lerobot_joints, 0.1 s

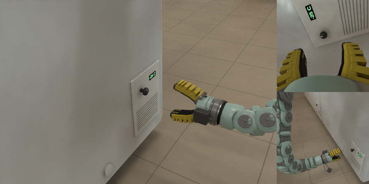R joints -57 -11 4 19 -110 -22 64, 512 -10 285, 100 0 1, 1 17 -98, 62. Torso joints 116. Camera 260 540 698, 48 -69 -54, -84 -54 -5
{"j1.pos": -56.6, "j2.pos": -11.2, "j3.pos": 3.7, "j4.pos": 18.8, "j5.pos": -110.1, "j6.pos": -22.4, "j7.pos": 64.4, "grip.pos": 71, "t1.pos": 116.1}

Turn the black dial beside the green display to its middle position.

{"done": true}
